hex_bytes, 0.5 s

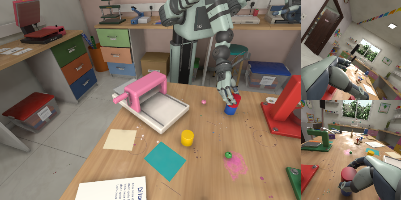R 312 391 452, 48 75 -44, -67 -1 -74, 42, tips 13 11 105, 20 65 105, 5 67 106, -9 35 52. L 523 139 645, -93 2 -38, -37 11 92, 81, tips 13 10 103, 18 -89 104, 3 -89 105, -11 -90 102. Camera 1246, -4 64 77, 100 7 0

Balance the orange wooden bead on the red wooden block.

8198007888008008004E57FE7C880080085880080183C8008007F282A800800800800800800000800800800800800800800800800800800800
